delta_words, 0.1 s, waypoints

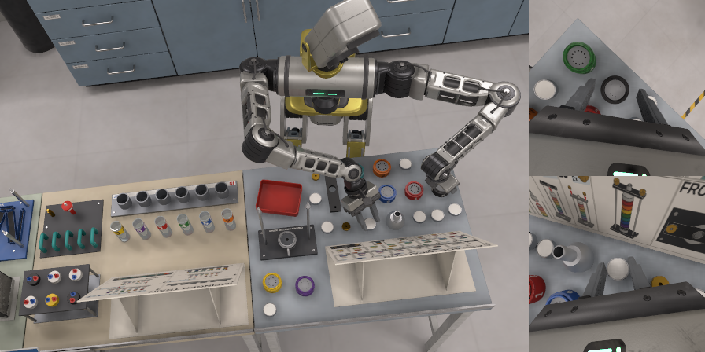R 204 1595 691, 33 82 -47, -82 1 -57, 39. L 444 1566 812, 34 91 24, 57 0 -82, 74. Base. Camera 1625, -7 88 48, 100 8 0

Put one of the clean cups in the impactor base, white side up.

R left 58 up 29 ccw 1 close 10 L up 1 cw 1 B500500500
